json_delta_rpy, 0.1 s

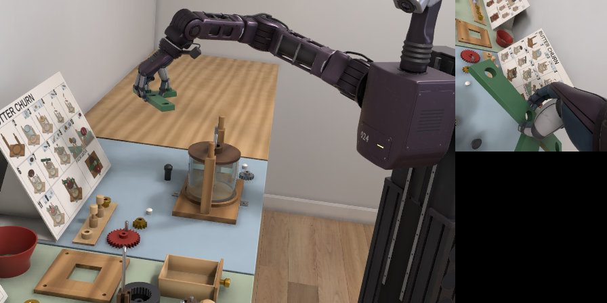R 558 -363 253, -9 -11 -99, 99 3 -10, 28, tips 13 19 105, 20 60 105, 6 60 106, -9 35 47, -18 35 43. Base. Camera 991 1023 710, -40 -83 -38, -91 39 10

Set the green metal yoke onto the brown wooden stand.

{"arm": {"position": {"x": -0.3, "y": -0.5, "z": 0.0}, "grip": 0.16}, "base": {"forward": 10.0, "left": 28.2, "turn_left": -2.5}}
